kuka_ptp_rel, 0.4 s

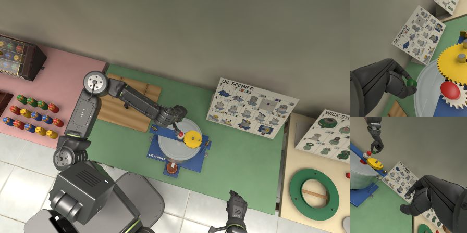R joints 128 102 -105 127 100 -56 -2, 423 -331 1148, 29 17 -94, 82 47 34, 15, tips 12 20 104, 13 59 106, 5 37 62, -8 34 55, -18 33 50. L joints 112 30 -109 108 67 -70 85, 544 63 1055, 1 1 -100, -100 0 -1, 8, tips 13 -25 104, 13 -53 105, 6 -38 53, -9 -36 47, -18 -35 43. Torso joints 735. Base. Camera 241 -163 2055, 27 24 -93, 72 -69 3

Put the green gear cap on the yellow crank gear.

R: PTP_REL {A1 0.02, A2 -0.11, A3 0.04, A4 0.01, A5 -0.03, A6 -0.03, A7 0.14}
L: PTP_REL {A1 5.46, A2 -11.28, A3 1.00, A4 -5.73, A5 7.98, A6 1.52, A7 -1.78}
L: GRIP(0.0)
